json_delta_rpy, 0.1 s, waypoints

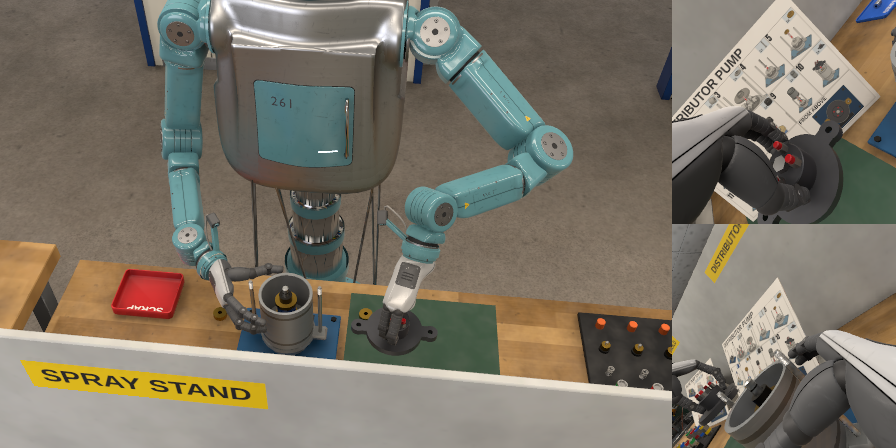R 428 -21 138, 6 100 -6, 100 -6 1, 96, tips 15 -21 118, 21 114 119, 4 116 120. L 482 218 169, 0 0 -100, -97 24 0, 43, tips 15 -18 124, 24 -76 125, 7 -76 125. Base. Camera 1250 199 1190, -70 -8 -71, -12 99 1

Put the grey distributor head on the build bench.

{"right": {"position": {"x": 1.0, "y": 30.1, "z": -1.5}, "rotation": {"roll": -0.4, "pitch": 0.3, "yaw": -0.6}, "grip": 0.99, "thumb": {"thumb_x": -0.4, "thumb_y": -0.2, "thumb_z": -0.3}, "index": {"index_x": -0.1, "index_y": 0.2, "index_z": -0.1}, "middle": {"middle_x": 0.0, "middle_y": 0.2, "middle_z": 0.0}}, "left": {"position": {"x": 0.0, "y": -0.1, "z": -76.2}, "rotation": {"roll": 0.0, "pitch": -0.2, "yaw": 0.0}, "grip": 0.29, "thumb": {"thumb_x": 5.9, "thumb_y": -46.0, "thumb_z": -19.0}, "index": {"index_x": -3.1, "index_y": 24.4, "index_z": -6.9}, "middle": {"middle_x": -1.4, "middle_y": 24.4, "middle_z": -9.2}}, "base": {"forward": -0.3, "left": 0.0, "turn_left": 0.0}}
